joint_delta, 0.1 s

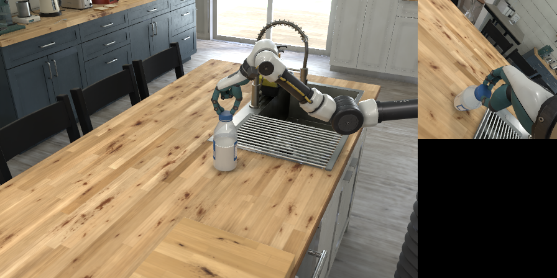R joints 78 20 54 -4 -92 14, 656 -462 1133, 3 -1 -100, 85 -53 3, 23, tips 13 29 123, 24 71 125, 6 64 122, -10 40 59, -21 39 54. Torso joints 311. Camera 1082 724 1710, -26 -84 -48, -96 30 -1

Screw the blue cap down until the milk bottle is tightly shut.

R480490485469503548501t502499500i499496500m500507502r500501499l500500499 T499
